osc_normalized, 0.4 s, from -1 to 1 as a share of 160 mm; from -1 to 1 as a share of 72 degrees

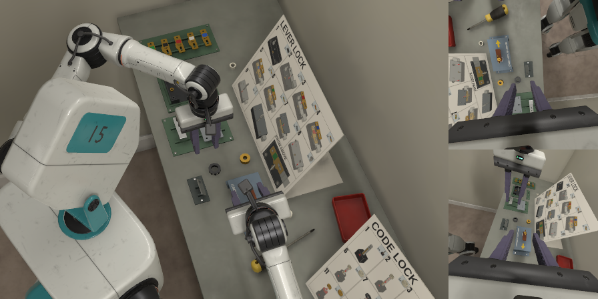R 417 -88 249, 36 62 -69, 91 -40 12, 52. L 442 100 205, -1 1 -100, -94 35 1, 39. Base. Camera -56 -583 1546, 33 41 -85, 76 -65 -1

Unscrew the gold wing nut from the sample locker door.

[0.071, -0.289, -0.563, -0.070, 0.097, 0.014, 0.44, 0.219, -0.437, -0.351, -0.002, 0.001, 0.000, 0.44, 0.000, 0.000, 0.000]
